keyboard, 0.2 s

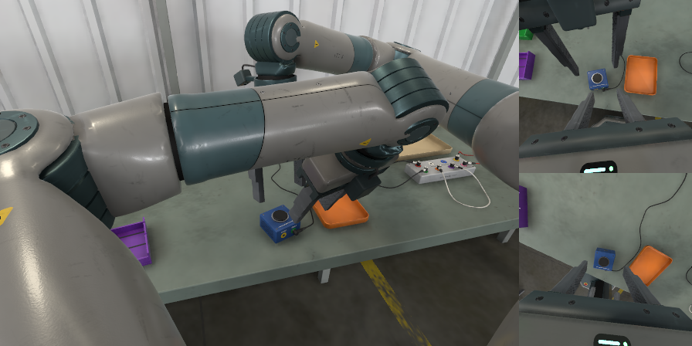R 38 348 467, 6 99 -15, 83 3 55, 86. L 89 350 405, -21 89 40, 87 -1 49, 54. Camera 448, 0 56 83, 100 0 0

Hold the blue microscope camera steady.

R> a1 f9 s2 l1 L> d1 f9 w2 k1 q1
